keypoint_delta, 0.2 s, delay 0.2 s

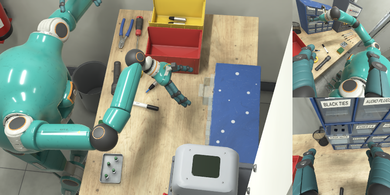R 31 1531 963, 77 63 -11, -15 0 -99, 126, tips 0 -75 146, 12 74 147, -12 74 147. L -358 1374 1245, 36 38 -86, -81 -34 -49, 126, tips 0 75 145, 12 -74 147, -12 -74 147. Camera 2654, -7 86 51, 100 8 0

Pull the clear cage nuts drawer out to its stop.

R525513498497501482503500518t500512500i500489500m500489500 L500500500
